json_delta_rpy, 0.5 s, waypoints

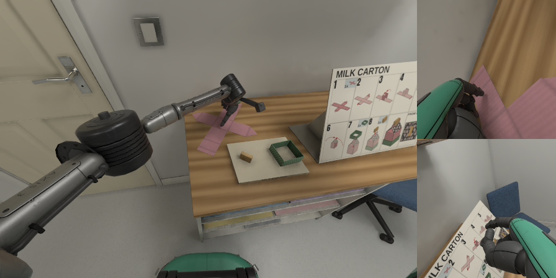R 399 -470 363, 73 13 -67, 19 -98 2, 0, tips 32 78 95, 29 110 121, 5 40 64, -10 38 59, -22 37 55. L 655 -104 25, 11 23 -97, -89 46 1, 72, tips 15 12 123, 15 -106 124, 6 -44 75, -10 -40 66, -21 -39 60. Base. Head -2 41. Camera 140 -3 450, 67 -2 -74, -3 -100 0

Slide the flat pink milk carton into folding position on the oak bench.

{"right": {"position": {"x": 0.0, "y": 0.4, "z": 0.1}, "thumb": {"thumb_x": 0.6, "thumb_y": 0.1, "thumb_z": 0.5}, "index": {"index_x": 0.0, "index_y": 0.2, "index_z": 0.3}, "middle": {"middle_x": 0.0, "middle_y": 0.1, "middle_z": 0.5}, "ring": {"ring_x": 0.0, "ring_y": 0.0, "ring_z": -0.1}, "little": {"little_x": 0.2, "little_y": 0.0, "little_z": -0.1}}, "left": {"position": {"x": 0.1, "y": 0.6, "z": -10.9}, "thumb": {"thumb_x": -0.1, "thumb_y": -0.3, "thumb_z": 0.1}, "index": {"index_x": 0.1, "index_y": -0.1, "index_z": 0.3}, "middle": {"middle_x": 0.0, "middle_y": 0.3, "middle_z": 0.2}, "ring": {"ring_x": 0.0, "ring_y": -0.2, "ring_z": 0.2}, "little": {"little_x": 0.5, "little_y": -0.2, "little_z": 0.5}}, "base": {"forward": 0.1, "left": -0.1, "turn_left": 0.0}, "head": {"pan": -0.2, "tilt": 0.0}}
